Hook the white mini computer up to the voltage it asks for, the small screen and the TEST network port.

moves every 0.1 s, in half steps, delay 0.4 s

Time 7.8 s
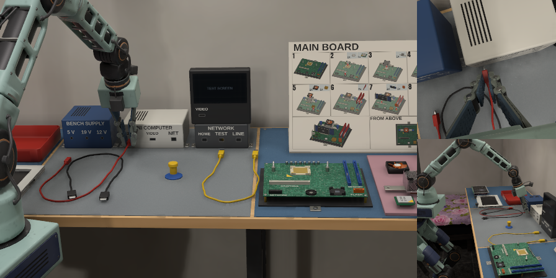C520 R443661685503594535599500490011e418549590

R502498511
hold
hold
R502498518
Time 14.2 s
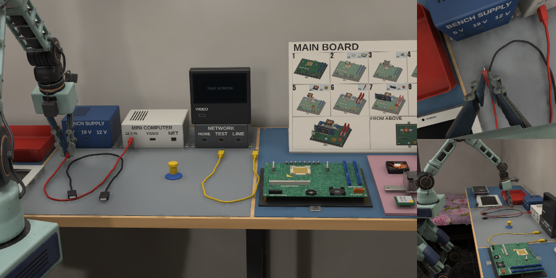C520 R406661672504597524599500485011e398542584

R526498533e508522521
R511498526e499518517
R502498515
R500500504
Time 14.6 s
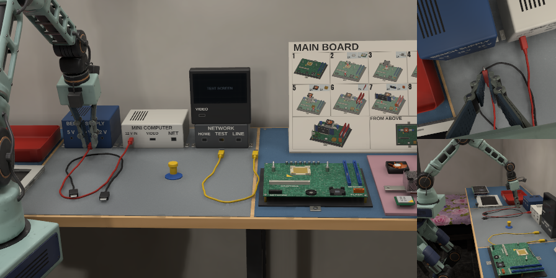C520 R420659682503597524599500490011e405547590

hold
hold
R499502503
R500504507
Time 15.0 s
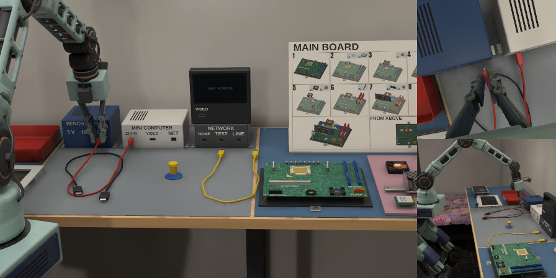C520 R422659685503597524600500490011e405549592

R498504508
R501500509
R501500509
R500502512
R501500516
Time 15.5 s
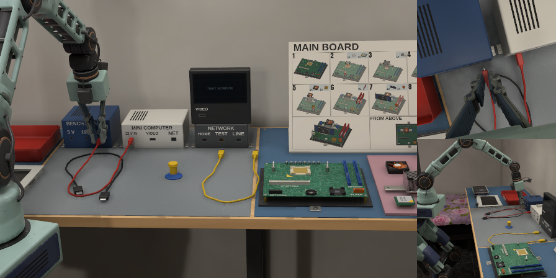C520 R422659686503597524600500490011e405550593

R501498516
R501498513
hold
R501500509503500501500
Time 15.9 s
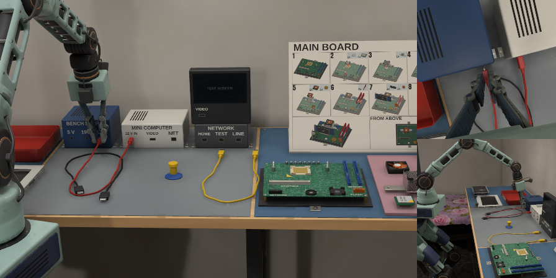C520 R422660688503597524600500490011e406552595

hold
hold
R501500516504500500500
R503500524506500499500
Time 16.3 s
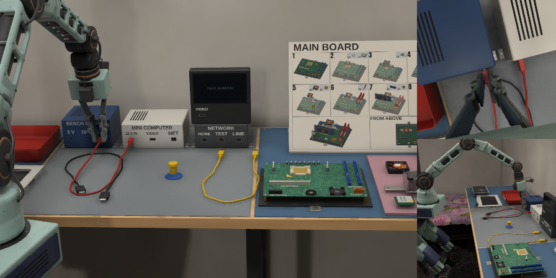C520 R422659689503597523600500490011e406553595

R504500528
R504498528507500500500
hold
R504498528
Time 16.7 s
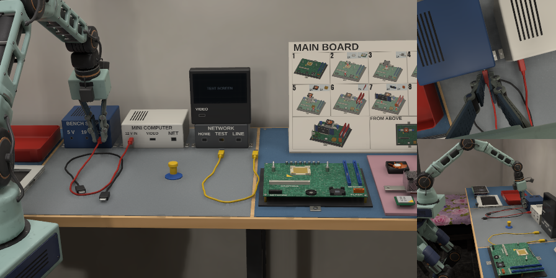C520 R422659690502597523599500490011e406554596

hold
hold
R501498521
R501498513506500499500
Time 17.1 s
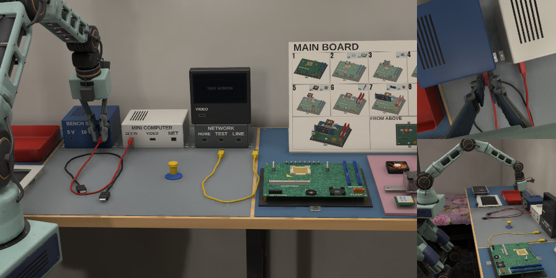C520 R422659690502597522599501490011e406555596

R500498504
R499500498502500499500
R501498497
hold
hold
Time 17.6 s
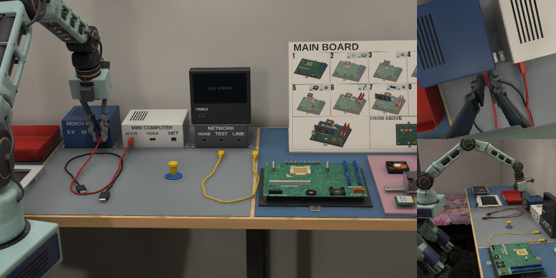C520 R422660690502597524599500490011e406554596

R501498497500500500513
hold
hold
hold
R499492494
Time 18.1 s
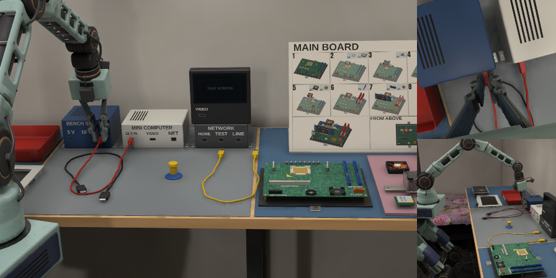C520 R422660690502597524599500490012e406553595

R499476484
R501468476500506500509
R505474466500518500500
R504488462500528500500
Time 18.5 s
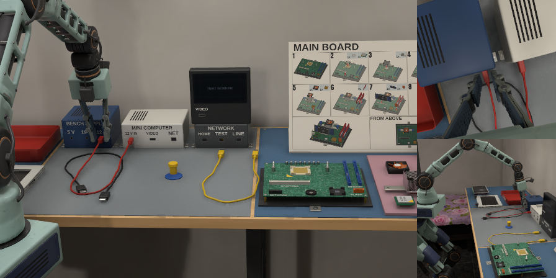C520 R422659689502597524599500490024e406552595

R506494461502534499500
R508498464502536499500
R508500467502536499500
R507502470500538500500
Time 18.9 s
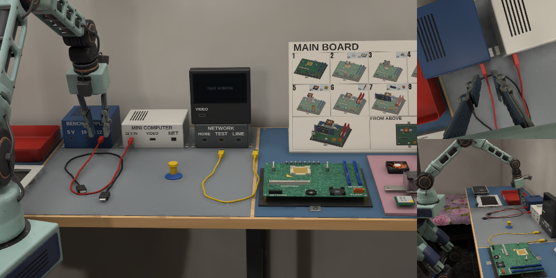C520 R423654684505597524598500481033e403546589

R504502469500538500500
R505502471502538499500
R505502471501536497500
R506502472499536498500
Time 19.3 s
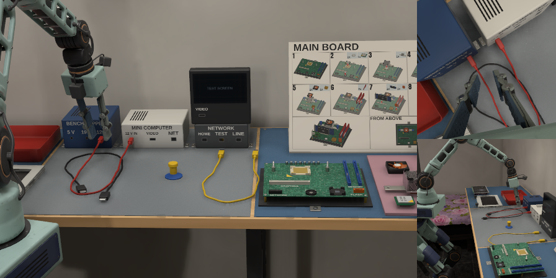C520 R424654676511597523590500456033e398542585

R505502473500538500500
R506502472502538499500
R505502473501536497500
R505502473499536498500
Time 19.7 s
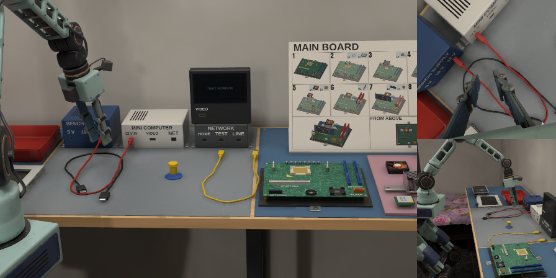C520 R425654669518596519574500433033e392541583

R505502473499538498500
R506502475501538497500
R504502476501538497500
R504502476502536499500
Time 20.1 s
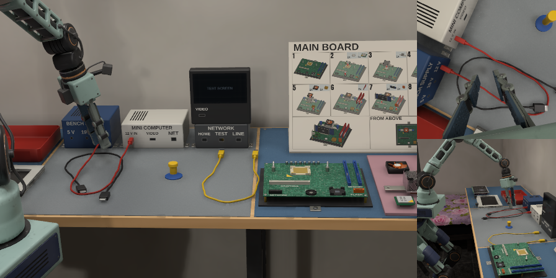C520 R427655664523596514552500415033e387541582

R506502475500536500500
R505502473499538498500
R504502476499538498500
R504502476501536497500
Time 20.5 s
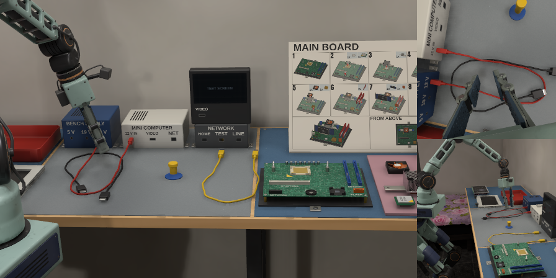C520 R428655658527596507526500403033e382542583

R506502475499536498500
R503502475499538498500e482512509
R504502476499538498500e482512509
R503502475499536498500e488512507
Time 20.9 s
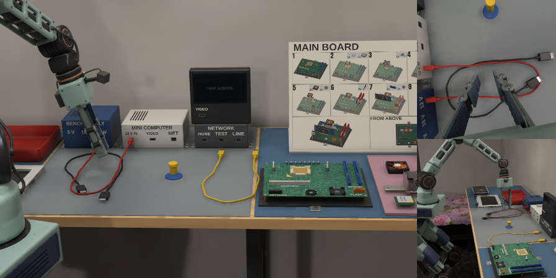C520 R429655653529596499498500400033e379544583

R503502475499538498500
R504500476499536498500
R506502475499536498500
R505504473499538498500
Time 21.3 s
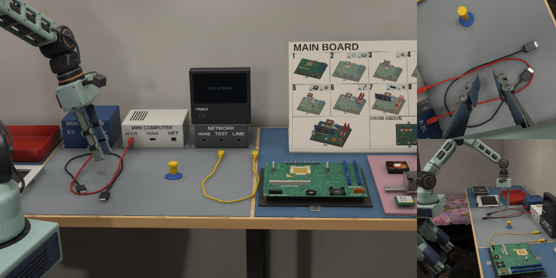C520 R430656647529595490470499405033e376546585

R504502472500538500500
R505500473500538500500
R505502471499536498500
R504504472499536498500
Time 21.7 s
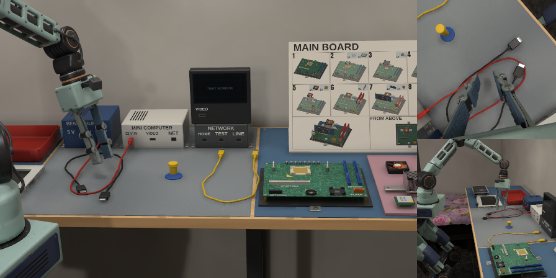C520 R431656642526595482445499416033e375548587

R504502472499536498500
R505502471497538499500
R506502468497538499500
R505504466500538500500
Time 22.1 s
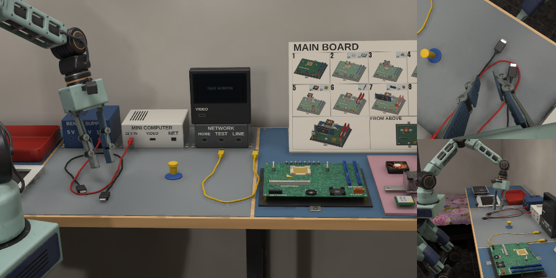C520 R432657635520595475422500438033e375549588

R505502466500536500500
R505502466497534499500
R505504466497532499500
R505502471500526500500
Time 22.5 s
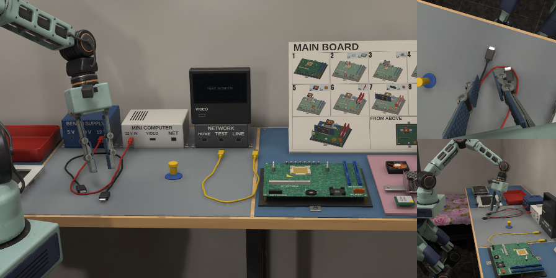C520 R433657629513594469409500459033e376550589

R505500473500518500500
R502502480
hold
R502500499500500500500
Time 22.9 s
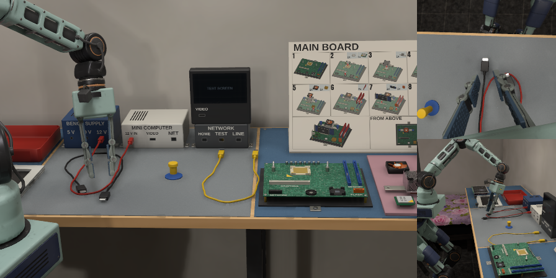C520 R434658621505594466401500485033e377549589

hold
hold
hold
hold
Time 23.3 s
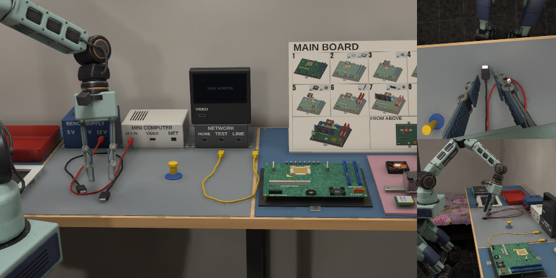C520 R434658619503594466401500489033e378549588

R502504499500504500500
R503510501500510500500
R503512501500512500500
R503510501500514500500
R503510498500514500500
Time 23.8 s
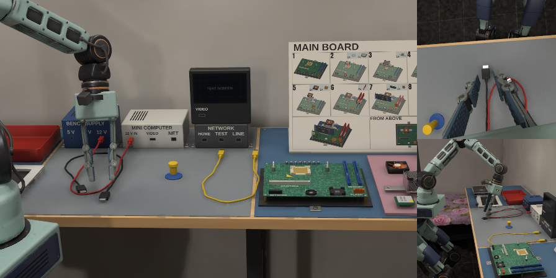C520 R435658619503594466400500490033e378549589

R504510500500514500500
R503512501500514500500
R500512500500510500500
R500510500500506500500
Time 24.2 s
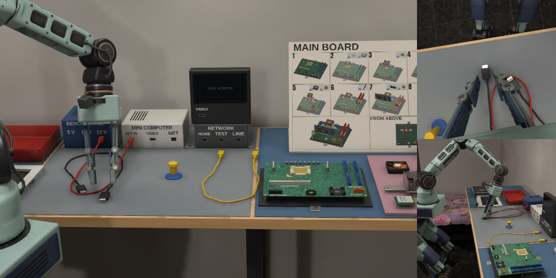C520 R435661619500594466400500500033e379551591

R502510499
R503512501
R500512500
R499510498
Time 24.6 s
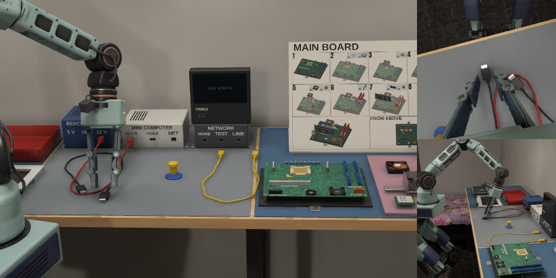C520 R436663619497594466400500508033e380553593

R499508494
R500508493
R500508493
R501508494
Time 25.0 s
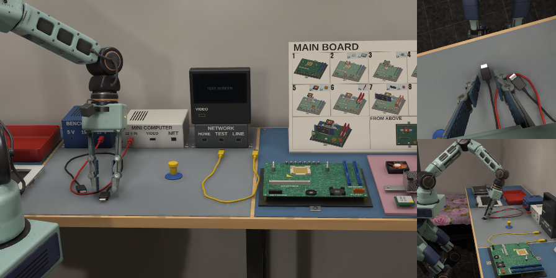C520 R436666618497594466400500508033e381554594

R500508496
R500500500
hold
hold
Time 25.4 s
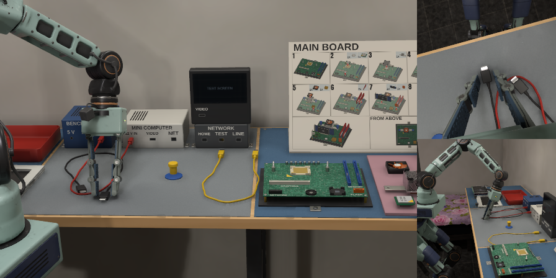C520 R436667617497594466400500508033e381554594

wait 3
R500500500500500500490
R500500500500500500490
R500500500500500500468
hold
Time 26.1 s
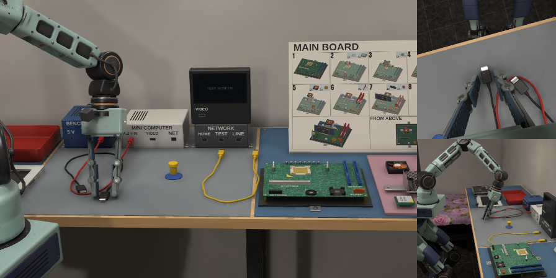C520 R436667617497594466400500508033e381554594

hold
hold
hold
hold
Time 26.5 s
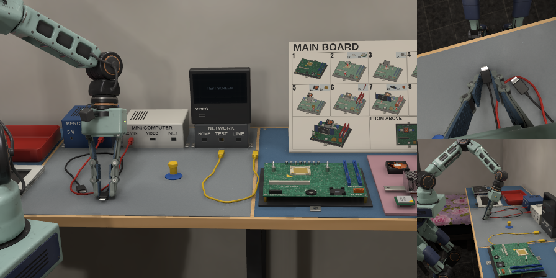C520 R436667617497594466400500508020e381554594

R501490497500494500500
R501480494500488500500
R503474493500480500500
R506476494497474499500
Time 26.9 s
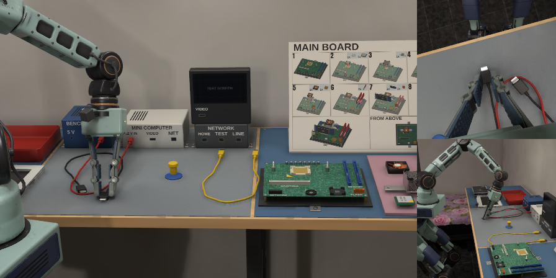C520 R436667617497594466400500508020e381554594

R508478495497468499500
R511478495500464500500
R515480493500462500500
R517484494500462500500
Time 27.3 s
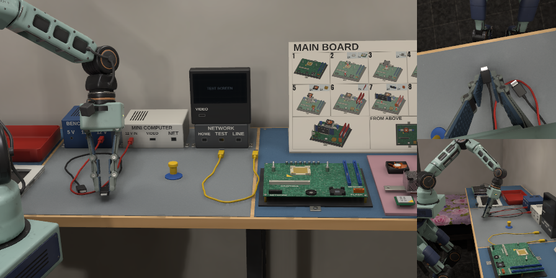C520 R437662616502594466400500494020e379550590

R518488496498462501500
R518490496500462500500
R518492496500462500500
R520492497500462500500
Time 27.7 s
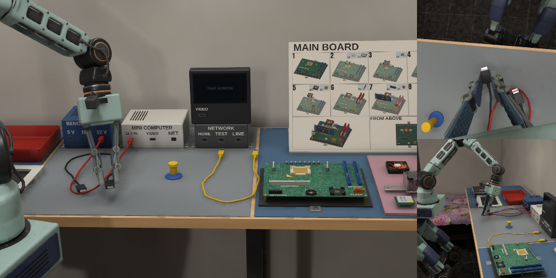C520 R440658615511594467406500467020e378546586

R523492500500462500500
R523492502500462500500
R521494503499462498500
R520496506499462498500
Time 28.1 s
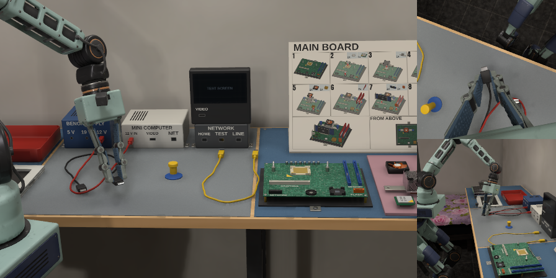C520 R444656614521594473421500439020e379542581

R520496509500462500500
R522496512500462500500
R521496518500462500500
R519496519500462500500
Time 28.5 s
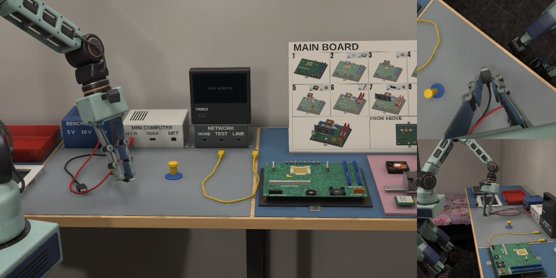C520 R449655615528594479439500421020e381538577

R518498522500462500500
R518500524500462500500
R515500528500462500500
R514500529501462502500
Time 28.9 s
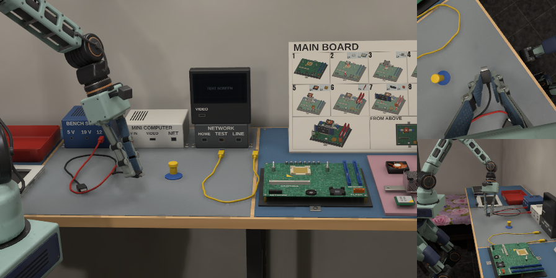C520 R453654618533594487464500407020e384535574

R512500530501462502500
R510500534500462500500
R507502538500462500500
R507504541500462500500
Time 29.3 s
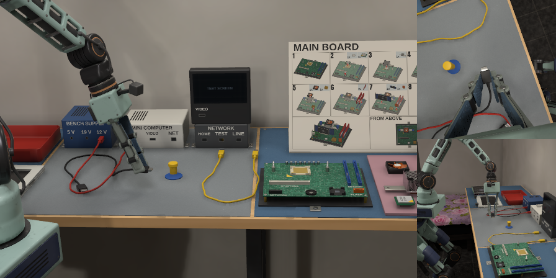C520 R456654624534594497492500400020e389534573

R507504541500462500500
R504502545500464500500
R501504547500462500500
R499506550501462502500
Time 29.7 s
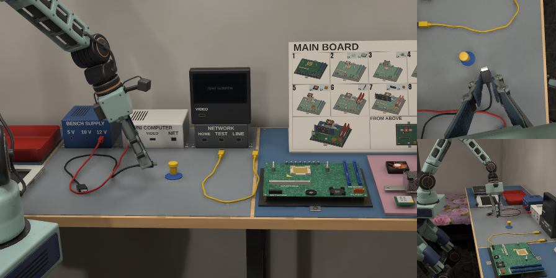C520 R458655632534594507521499402020e393533573

R497506552501462502500
R497506552501462502500
R495508553500462500500
R497508556500462500500
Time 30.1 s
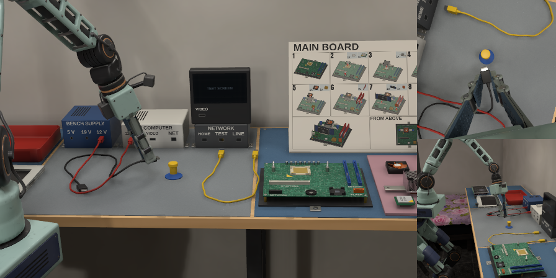C520 R458656642531594516547499412020e399534575

R496508557500462500500
R496508554501462502500
R495510553501462502500
R496510554501462502500
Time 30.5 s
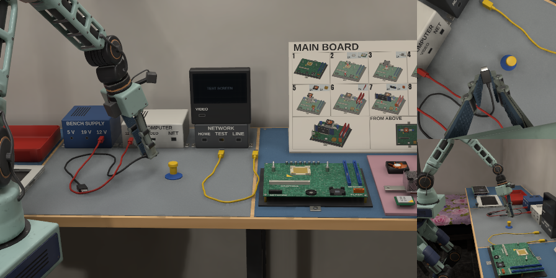C520 R458657654525594523570499429020e406537578

R497512552500462500500
R498512549500462500500
R497510544501460502500
R499510540501462502500
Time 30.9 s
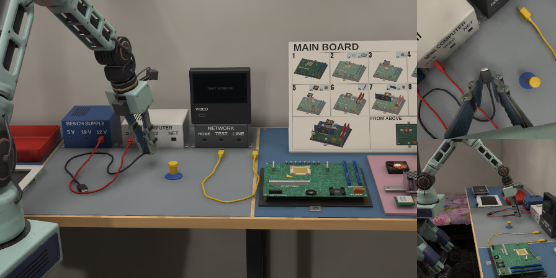C520 R457659667516594530589499455020e415541581

R499508536503468501500
R499506532502476499500
R502502525500486500500
R503500520
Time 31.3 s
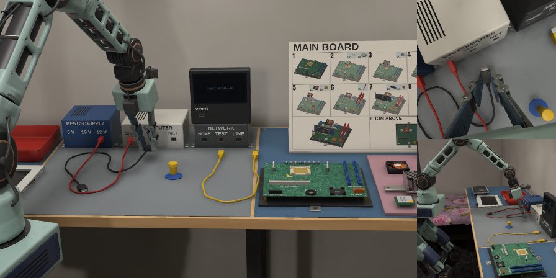C520 R456661677506594533598500482020e425547584

hold
R498500504
hold
hold
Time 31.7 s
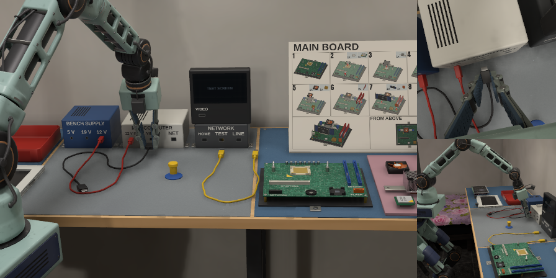C520 R457662681503594533600500490020e429551587

R502496503
R503494508
R502494511
R502496511
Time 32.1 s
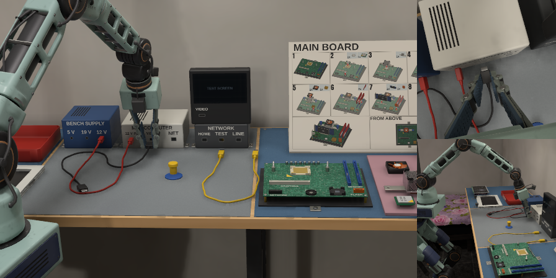C520 R456662682503594534600500490020e428551587

R502498511
R503500512
R501500513
R501500516
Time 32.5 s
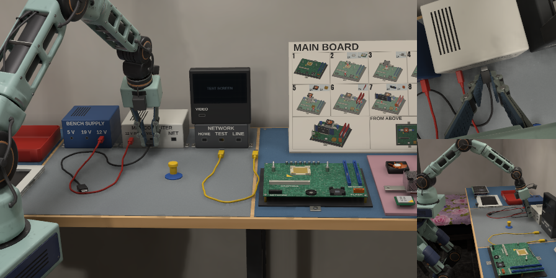C520 R457661684503594533600500490020e428552588

R501500516
hold
hold
hold
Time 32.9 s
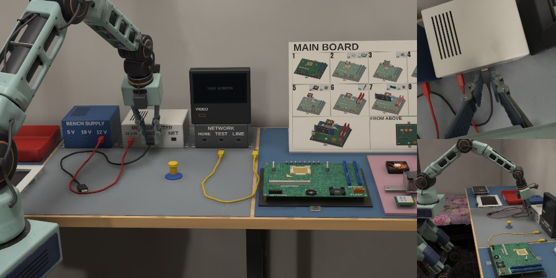C520 R457661685503595532600500490020e429554590

R502500518506500499500
R502500525
R503500531506500499500
R503500536509500499500
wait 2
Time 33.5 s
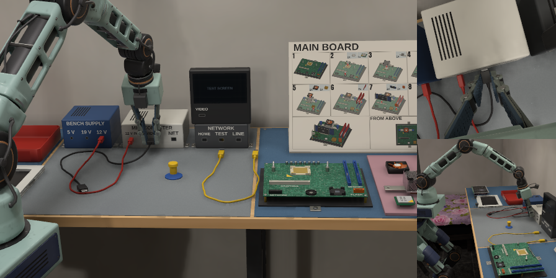C520 R457661686503594533600500490020e429555590

R501500521506500499500
R501500513
R500500504503500498500
R499500498502500499500
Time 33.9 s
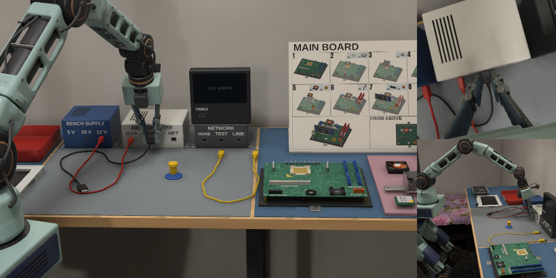C520 R457661687503594533600500490020e429555591

R499500498
hold
R499500498
hold
